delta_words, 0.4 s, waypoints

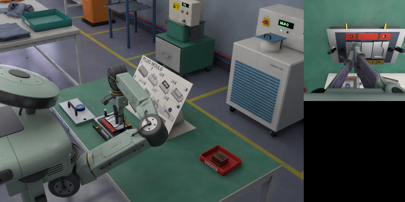R -148 883 1336, 0 100 -1, -55 1 83, 0. Base. Camera 984, 0 50 86, 100 0 0

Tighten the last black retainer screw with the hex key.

R right 72 near 44 tipaway 0 B500500500
